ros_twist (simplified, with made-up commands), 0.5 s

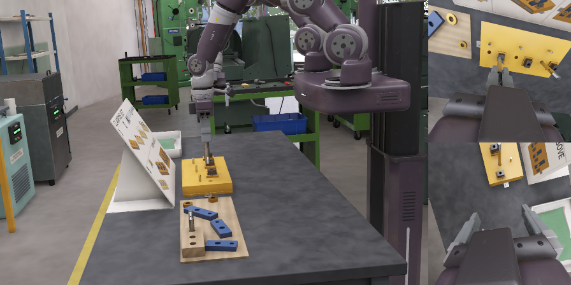R 411 -338 202, 7 48 -87, 100 -3 6, 94. L 445 24 162, -1 1 -100, 4 -100 -1, 11. Base. Camera 445 1486 506, -2 -97 -24, -100 3 -6

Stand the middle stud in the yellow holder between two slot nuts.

right_twist: {linear: {x: 0.000, y: -0.001, z: 0.000}, angular: {x: 0.00, y: 0.00, z: 0.00}}
right_gripper: {position: 0.094}
left_twist: {linear: {x: 0.001, y: -0.108, z: -0.061}, angular: {x: 0.00, y: 0.00, z: 0.00}}
left_gripper: {position: 0.007}
cmd_vel: {linear: {x: 0.000, y: 0.000}, angular: {z: 0.000}}
